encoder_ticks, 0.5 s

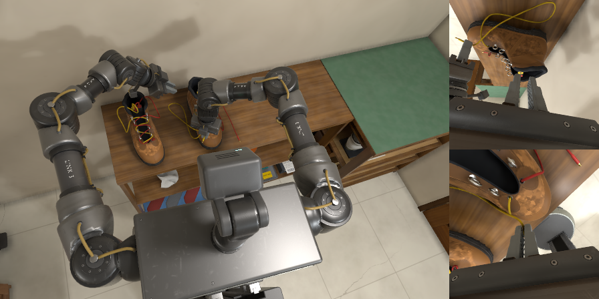R joints 89 8 -112 85 -68 1 18, 524 -76 112, 0 1 -100, -51 -86 0, 4. L joints 91 18 -101 69 -43 19 61, 675 26 252, 15 -62 -77, 99 7 14, 14. Torso joints 840. Base. Camera -26 91 1196, 39 -19 -90, -24 -97 10
3057,2134,776,3019,1278,2055,2258,4,3088,2248,900,2832,1558,2266,2743,14,840,0,0,2048

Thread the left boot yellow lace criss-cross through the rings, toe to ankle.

3066,2226,799,3074,1270,2025,2459,0,3067,2256,912,2867,1583,2225,2747,14,840,0,0,2048
